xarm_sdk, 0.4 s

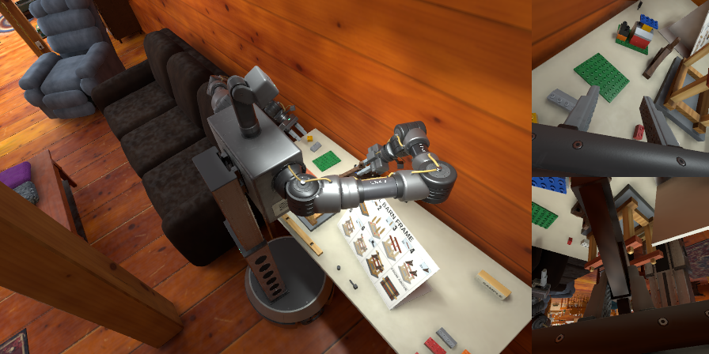R 414 -127 1047, -53 44 -72, -53 -84 -12, 22. L 407 313 919, 28 -77 -58, -87 -46 19, 54. Base. Camera -173 -739 2105, 19 61 -77, 85 -50 -19
right.set_servo_cartesian([414.2, -126.9, 1047.4, -170.5, 42.8, -25.8])
right.set_gripper_position(167)
left.set_servo_cartesian([406.7, 312.9, 919.2, 161.6, -52.6, -47.5])
left.set_gripper_position(413)
base.move(0.0, 0.0, 0.0)

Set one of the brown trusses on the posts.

right.set_servo_cartesian([297.9, -84.7, 1048.3, -178.6, 41.3, -4.4])
right.set_gripper_position(4)
left.set_servo_cartesian([406.0, 312.6, 919.8, 161.7, -52.6, -47.5])
